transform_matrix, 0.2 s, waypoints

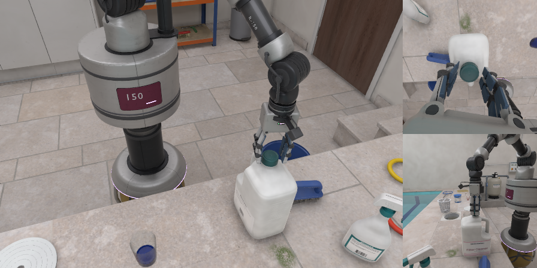R 520 304 300, 0 0 -100, -29 -96 0, 59. Camera 1025 -65 898, -71 23 -66, 31 95 0
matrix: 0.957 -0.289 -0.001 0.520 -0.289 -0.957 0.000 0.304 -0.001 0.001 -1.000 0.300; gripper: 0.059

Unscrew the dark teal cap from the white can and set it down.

matrix: 0.947 -0.323 -0.001 0.520 -0.323 -0.947 -0.001 0.304 -0.001 0.001 -1.000 0.291; gripper: 0.020
